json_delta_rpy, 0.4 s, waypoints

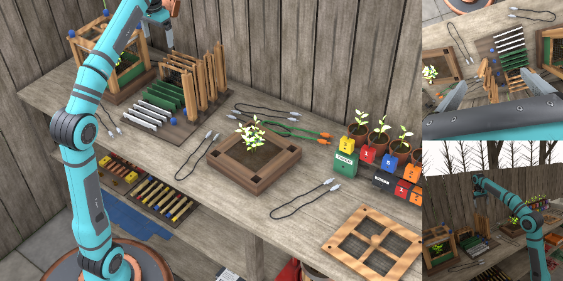R 617 104 1268, 0 0 -100, 0 100 0, 110. Base. Camera -449 -1175 2298, 51 52 -69, 65 -76 -9

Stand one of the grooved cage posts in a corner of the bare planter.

{"arm": {"position": {"x": -0.7, "y": -0.5, "z": 0.4}, "rotation": {"roll": 0.1, "pitch": -0.1, "yaw": 0.0}}, "base": {"forward": 30.9, "left": 23.0, "turn_left": 0.0}}
